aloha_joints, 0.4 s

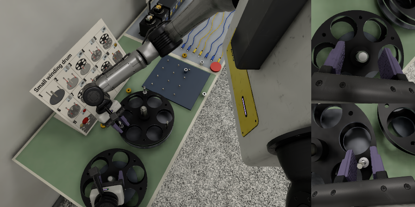R joints 27 18 -50 73 73 -91 72, 387 -74 110, -53 42 -74, 61 79 0, 27. L joints 5 27 -30 94 66 -60 116, 407 128 126, 12 -70 -71, -99 -17 0, 65. Torso joints 562. Base. Camera 243 225 880, 1 -46 -89, -100 -1 -1
[0.090, 0.478, -0.530, 1.649, 1.145, -1.044, 2.027, 0.69, 0.464, 0.313, -0.878, 1.265, 1.272, -1.594, 1.263, 0.29, 0.562, 0.000, 0.000, 0.000]

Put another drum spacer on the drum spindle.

[0.089, 0.471, -0.534, 1.646, 1.141, -1.040, 2.028, 0.69, 0.456, 0.478, -0.830, 1.517, 1.362, -1.687, 1.370, 0.37, 0.563, 0.000, 0.000, 0.001]
